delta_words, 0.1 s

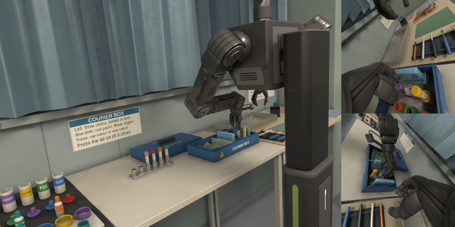R 497 268 1442, 0 100 -1, -100 0 5, 32, tips 13 17 105, 18 62 105, 4 62 105, -11 62 102, -23 63 92. L 345 377 1366, 0 100 2, -19 2 -98, 12, tips 13 -26 104, 18 -50 105, 4 -51 105, -11 -45 102, -23 -47 92. Base. Camera 473, -2 19 98, 99 10 0

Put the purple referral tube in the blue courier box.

R right 0 open 1t500500500i500500500m500500500r500500500l500500500 L down 5 tipaway 0 close 12t501492498i499504499m500505498r500500500l500500500 B500500500
